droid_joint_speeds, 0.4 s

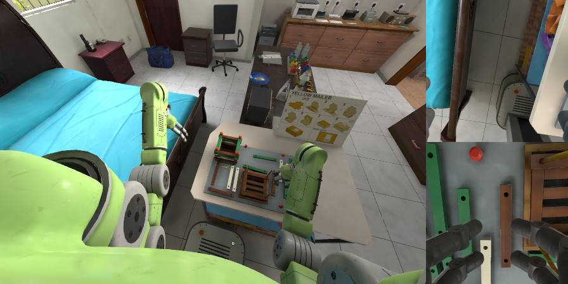R joints 7 -28 69 68 125 141 28, 435 -241 97, -1 0 -100, 0 100 0, 27, tips 19 -22 147, 18 22 147, -18 21 146, -18 -22 147. L joints 21 -16 92 39 114 155 -167, 470 347 214, 0 0 -100, 18 -98 0, 126, tips 18 74 147, 18 -74 147, -18 -74 147, -18 74 147. Torso joints 748. Base. Camera 103 20 785, 56 16 -81, 27 -96 0

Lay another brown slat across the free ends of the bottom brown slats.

[0.00, 0.10, -0.34, 0.06, 0.23, -0.32, 0.23, 0.79, 0.000, 0.000, 0.000, 0.000, 0.000, 0.000, 0.000, 0.000, 0.000, 0.000, 0.000, 0.000, 0.00, 0.00, 0.00, 0.00, 0.00, 0.00, 0.00, 0.00, 0.000, 0.000, 0.000, 0.000, 0.000, 0.000, 0.000, 0.000, 0.000, 0.000, 0.000, 0.000, 0.000, 0.000, 0.000, 0.000]
